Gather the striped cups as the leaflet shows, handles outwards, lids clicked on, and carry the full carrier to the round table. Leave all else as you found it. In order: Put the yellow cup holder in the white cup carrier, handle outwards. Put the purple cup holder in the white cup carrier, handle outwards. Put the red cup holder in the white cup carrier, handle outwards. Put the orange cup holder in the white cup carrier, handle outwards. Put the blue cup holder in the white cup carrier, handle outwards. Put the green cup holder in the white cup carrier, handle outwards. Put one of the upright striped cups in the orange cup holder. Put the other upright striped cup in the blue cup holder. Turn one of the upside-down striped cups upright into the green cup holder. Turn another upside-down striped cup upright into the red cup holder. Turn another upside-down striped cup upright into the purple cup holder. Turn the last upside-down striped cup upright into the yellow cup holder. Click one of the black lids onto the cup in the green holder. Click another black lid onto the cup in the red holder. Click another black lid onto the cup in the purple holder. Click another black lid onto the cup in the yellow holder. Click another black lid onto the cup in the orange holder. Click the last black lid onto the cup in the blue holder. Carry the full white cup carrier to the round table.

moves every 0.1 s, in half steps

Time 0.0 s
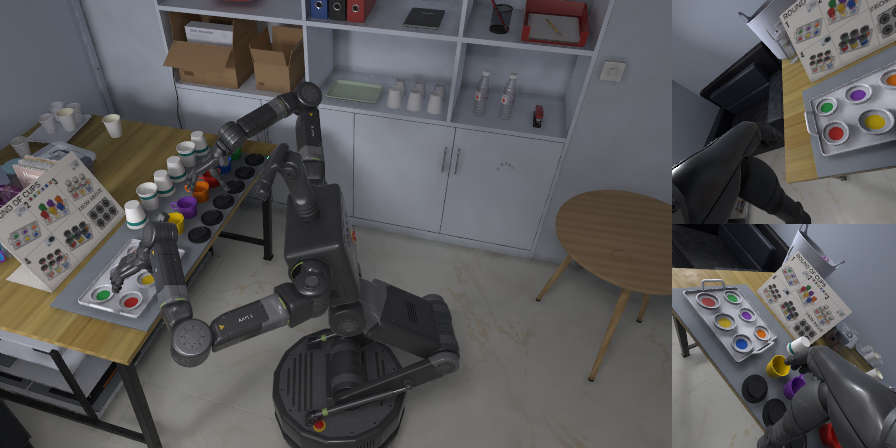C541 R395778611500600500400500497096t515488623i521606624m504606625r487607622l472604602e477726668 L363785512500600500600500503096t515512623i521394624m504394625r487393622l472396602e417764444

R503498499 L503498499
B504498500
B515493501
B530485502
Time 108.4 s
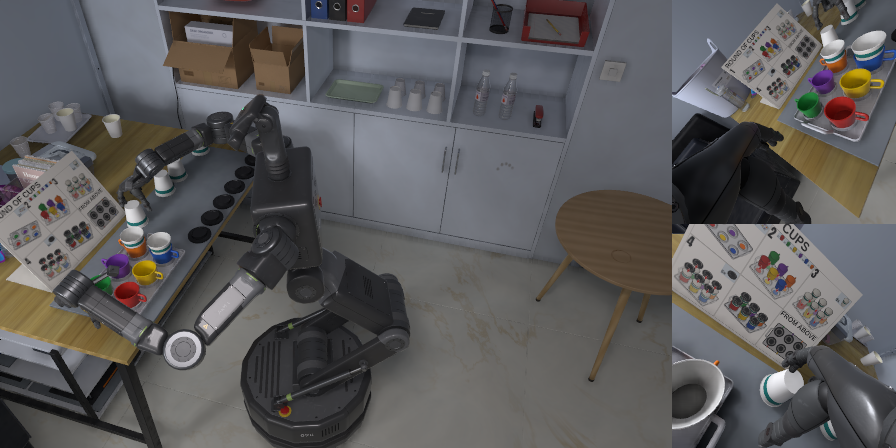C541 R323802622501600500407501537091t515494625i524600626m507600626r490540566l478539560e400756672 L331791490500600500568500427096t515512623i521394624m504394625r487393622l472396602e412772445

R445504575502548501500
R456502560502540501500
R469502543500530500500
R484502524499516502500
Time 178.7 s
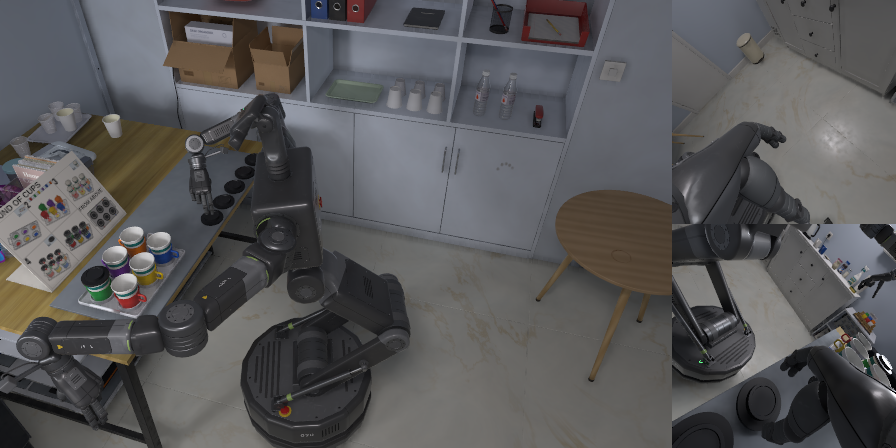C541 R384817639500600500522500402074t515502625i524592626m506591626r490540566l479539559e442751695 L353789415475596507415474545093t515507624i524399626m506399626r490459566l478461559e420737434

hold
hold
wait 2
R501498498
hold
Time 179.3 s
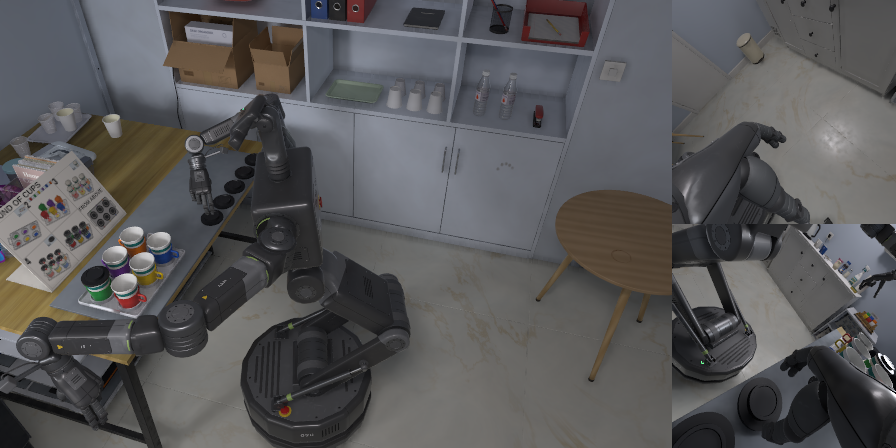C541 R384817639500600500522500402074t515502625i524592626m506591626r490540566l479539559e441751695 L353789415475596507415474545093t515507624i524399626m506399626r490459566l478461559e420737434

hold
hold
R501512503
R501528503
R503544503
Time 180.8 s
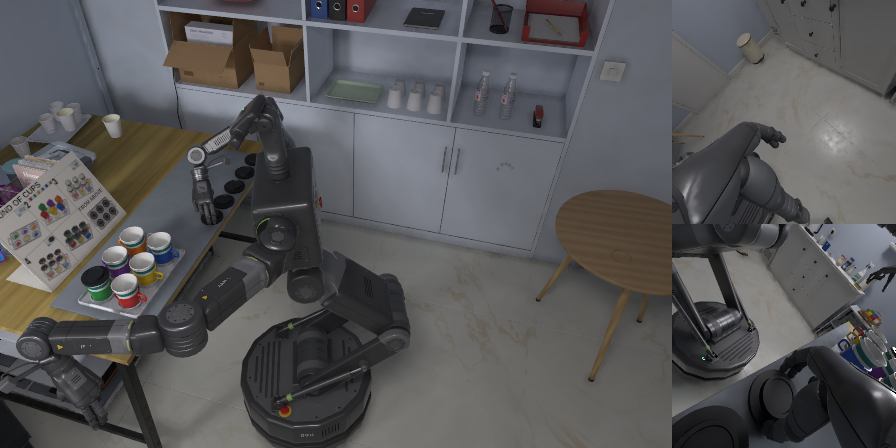C541 R384829639500600500522500402069t515505625i524589626m506588626r490540566l479539559e439755694 L353789415475596507415474545093t515507624i524399626m506399626r490459566l478461559e420737434

Rt500509500i499497500m500496499
Rt501524497i499493499m500489497r500500497l500500498
Rt503538492i498486498m500480495
R502490501t503538491i499485498m500477494r500500497l501500497
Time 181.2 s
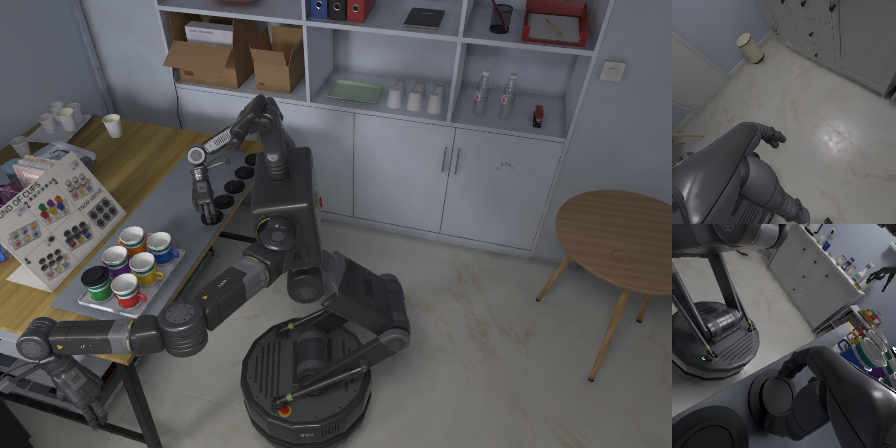C541 R384829639500600500522500402056t515513624i523579625m506588626r490541563l478539558e439755694 L353789415475596507415474545093t515507624i524399626m506399626r490459566l478461559e420737434

R500474500t502538489i499483497m500471492r500500497
R495456487t502534492i499485498m500472494l501501498
R486442466t501529494i499489499m500477496r500500497l500501498
R474436442t501524496i499492499m500481497l500500498e466498493
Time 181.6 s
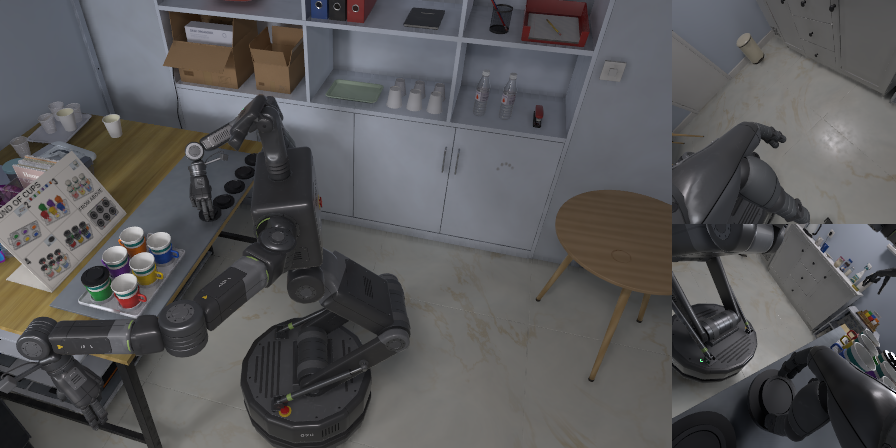C541 R382822636500600500522500402055t515512625i523578625m506587626r491541560l479540555e438754694 L353789415475596507415474545093t515507624i524399626m506399626r490459566l478461559e420737434

R465436423t500518497i500496499m500484497r500500497l500500498e444506483
R459438411t500512499i500498500m500487498l500501498
R458440407t500509499i500499500m500488498r499501498l500501498
R457442406t500510499m500487498
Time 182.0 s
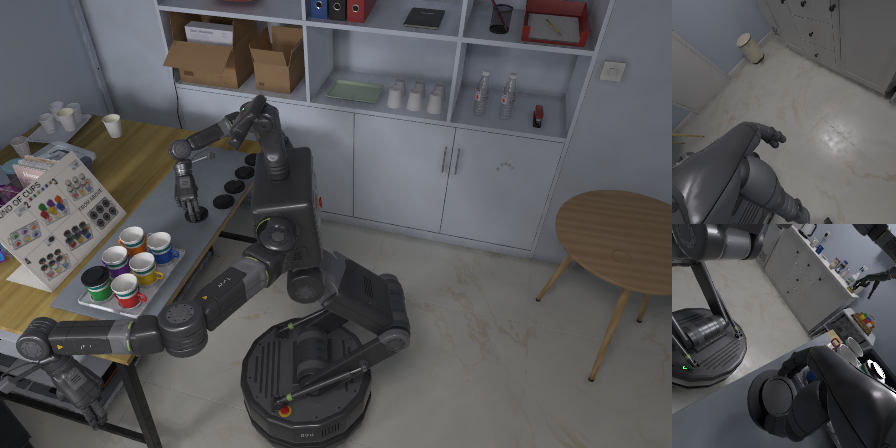C541 R374809619500600500522500402056t515511624i524578625m506587626r490541557l479541552e425756690 L353789415475596507415474545093t515507624i524399626m506399626r490459566l478461559e420737434

R457448406t500516498i499496499m500484496r500501499l500501499
R458454403t501523497i499493499m500481496r500502499
R456466402499500502500e414500441
R455478399t501524497m500481496e417498433
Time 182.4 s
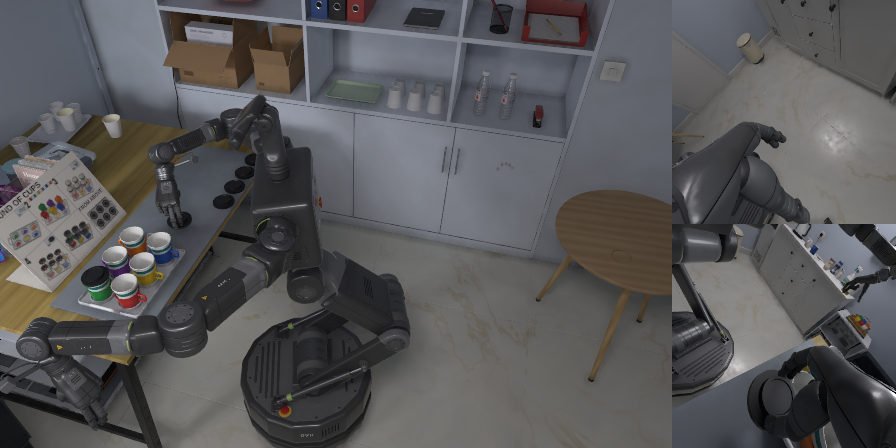C541 R365801600500600500522500402056t515511624i523577625m506586626r490543556l478542551e408757679 L353789415475596507415474545093t515507624i524399626m506399626r490459566l478461559e420737434

R452486396e418500425
R452490396e423502418
R452494396t501523497e429504414
R452494396e434500408
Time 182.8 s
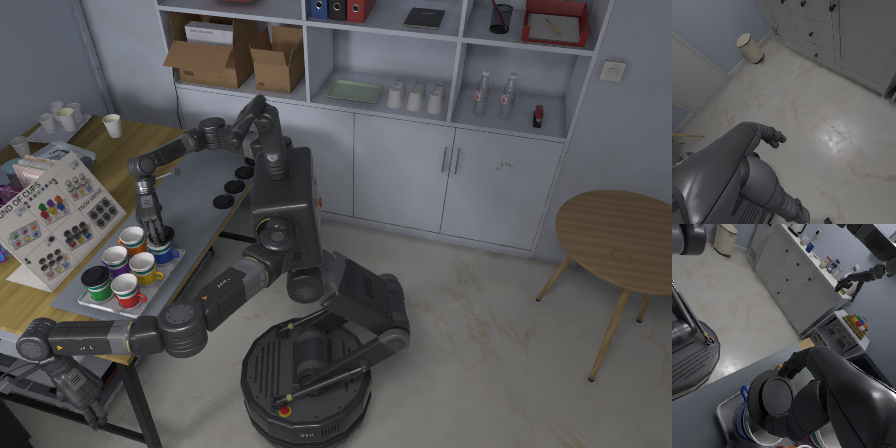C541 R355799578501600500522500402056t515511624i523577625m506587626r490543556l478542551e392757663 L353789415475596507415474545093t515507624i524399626m506399626r490459566l478461559e420737434

R453494394e440498404
R454494397t501522497i500495499m500482496e447496398
R453494398e455494395
R452492396
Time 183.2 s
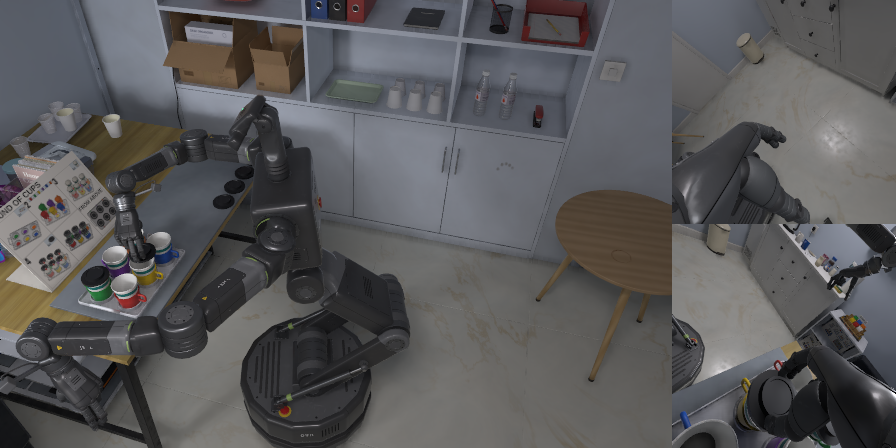C541 R345798557501600500522500402056t515511624i524577625m506587626r490543556l478542551e381756642 L353789415475596507415474545093t515507624i524399626m506399626r490459566l478461559e421737434

R452494396
R455494404
R462494415
R468494431
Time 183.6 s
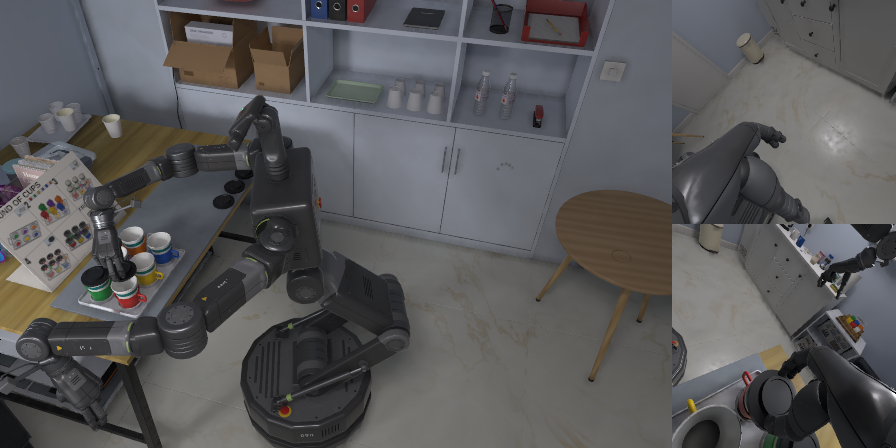C541 R336797536501600500522500402056t515511624i524577625m506587626r490543556l478542551e376755619 L353789415475596507415474545093t515507624i524399626m506399626r490459566l478461559e421737434

R477496451
R487496475
R495496491
hold
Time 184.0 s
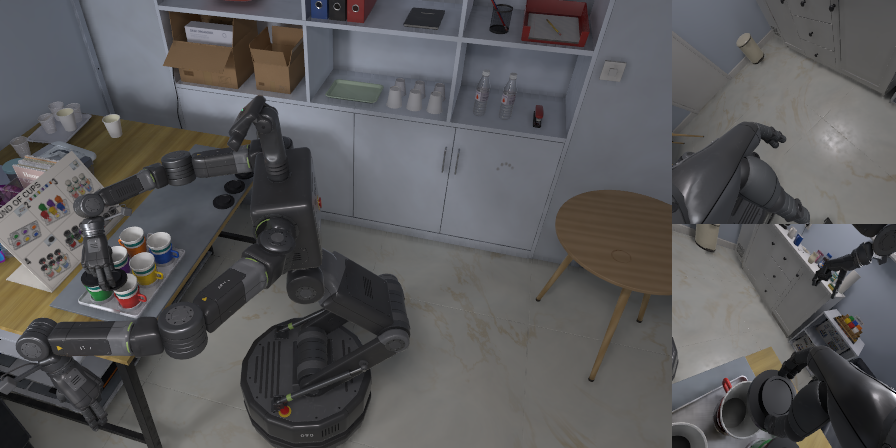C541 R333797529500600500522500402056t515511624i524577625m506587626r490543556l478542551e376754608 L353789415475596507415474545093t515507624i524399626m506399626r490459566l478461559e421737434

R501498503
R501498503499500502500
R503500503
R509504510
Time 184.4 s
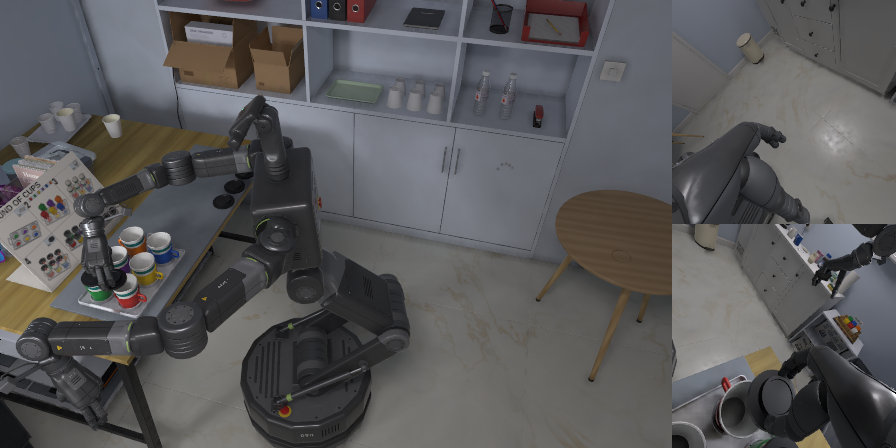C541 R332797529499600500522500402056t515511624i524577625m506587626r490543556l478542551e376754609 L353789415475596507415474545093t515507624i524399626m506399626r490459566l478461559e421737434

R516510520e500504526
R523516529e500508541
R526520532
R520524525
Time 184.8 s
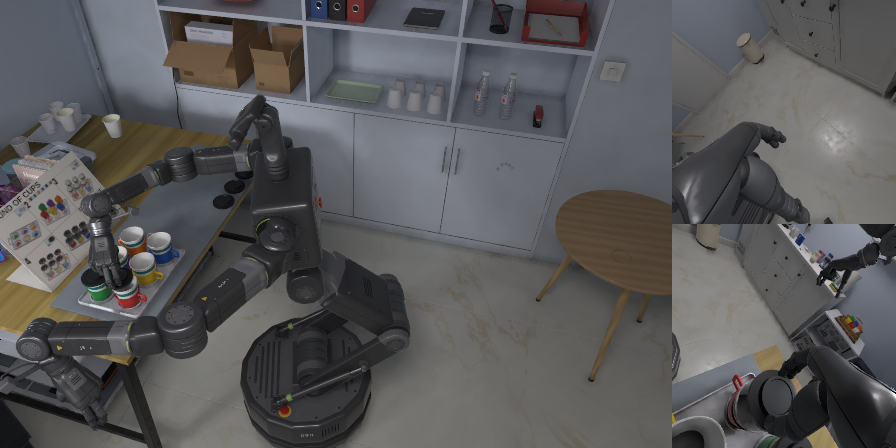C541 R336800534499600500522500402056t515511624i524577625m506587626r490543556l478542551e376756617 L353789415475596507415474545093t515507624i524399626m506399626r490459566l478461559e421737434

R508522512
R503520503
R502520501
R502518501
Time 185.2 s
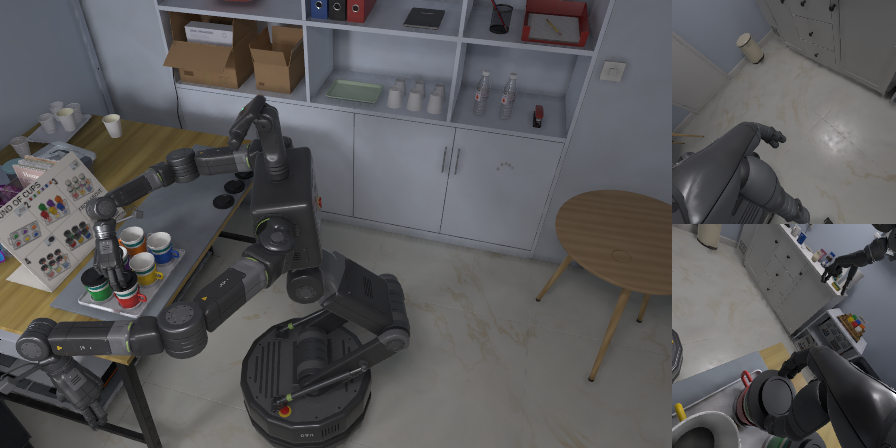C541 R337805535499600500522500402056t515511624i524577625m506587626r490543556l478542551e377759618 L353789415475596507415474545093t515507624i524399626m506399626r490459566l478461559e421737434

R504520502
R503522503
R503526503
R501528503
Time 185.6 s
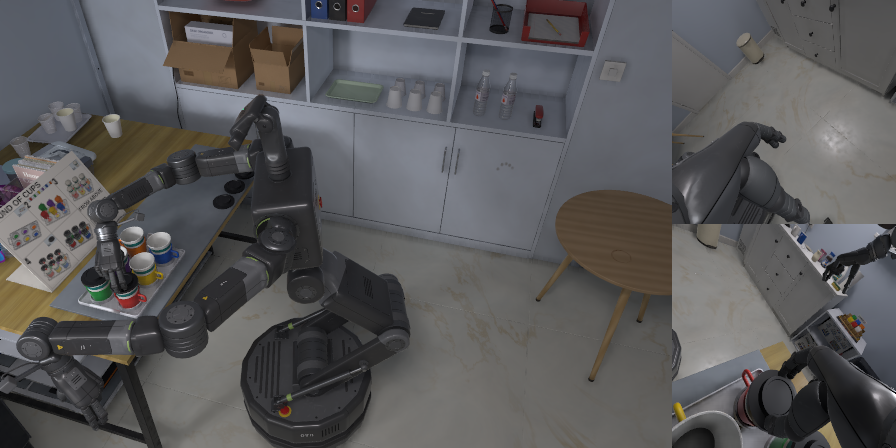C541 R337807535499600499522499402056t515511624i524577625m506586626r490543556l478542551e377760618 L353789415475596507415474545093t515507624i524399626m506399626r490459566l478461559e420737434

R501524503t501524497i499494500m500484497
R500508504
R500494504
R500482504
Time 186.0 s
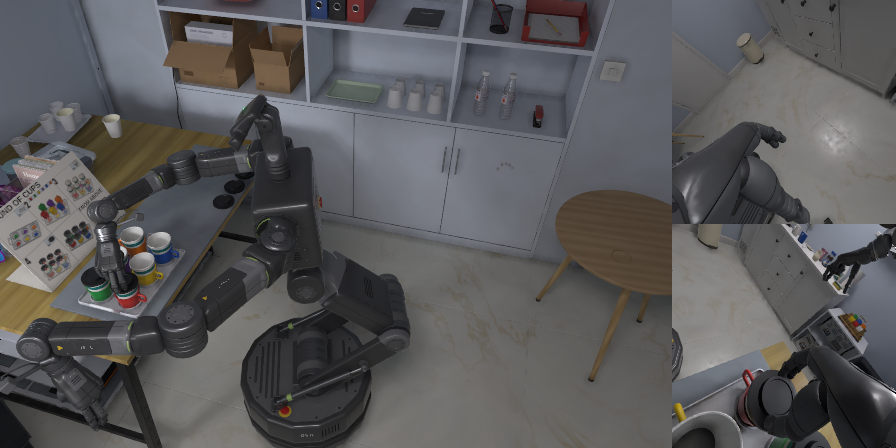C541 R337807535500600500522500402056t515511624i523577625m506586626r490543556l478542551e377760618 L353789415475597507415474545093t515507624i524399626m506399626r490459566l478461559e420737434

R503474503
R505476504t501521497m500483497
hold
Rt501520497
